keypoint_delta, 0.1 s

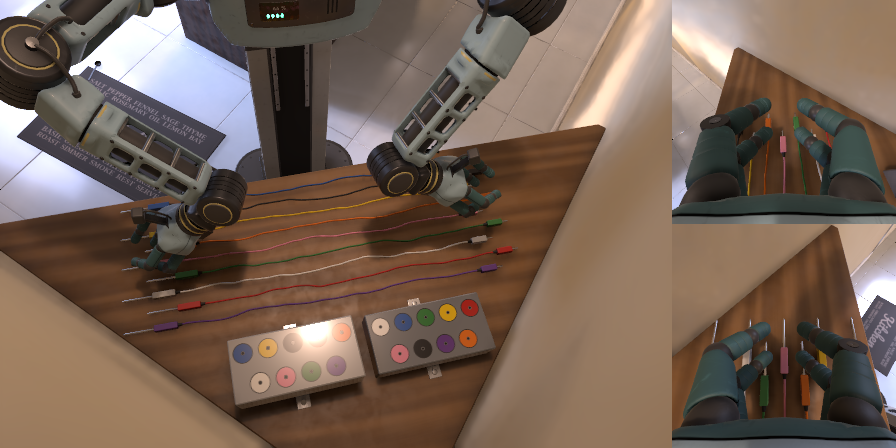R -296 829 322, -70 70 -14, -19 0 98, 27, tips 19 -21 131, 19 21 131, -19 21 131, -19 -21 131. L 313 782 440, 86 49 14, 14 4 -99, 26, tips 19 21 131, 19 -21 131, -19 -21 131, -19 20 131. Base. Camera 906, 5 91 42, 100 -5 0

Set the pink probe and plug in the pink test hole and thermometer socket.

R500509500501499500501499500t500500500i500500500m500500500r500500500 L501541500503496510501498501t500500500i500500500m500500500r500500500 B500500500
